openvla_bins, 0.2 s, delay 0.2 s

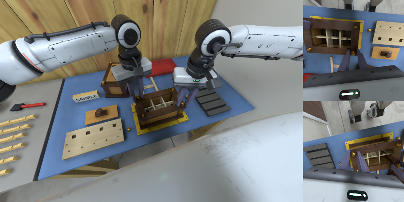R 136 9 442, 0 59 81, -100 -4 2, 27. L -64 -21 463, 0 59 81, -86 41 -30, 27. Base. Head -19 54. Camera 1341, 0 -59 -81

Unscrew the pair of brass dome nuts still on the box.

128 128 128 128 133 135 0 128 128 128 128 133 135 0 128 128 128 128 128
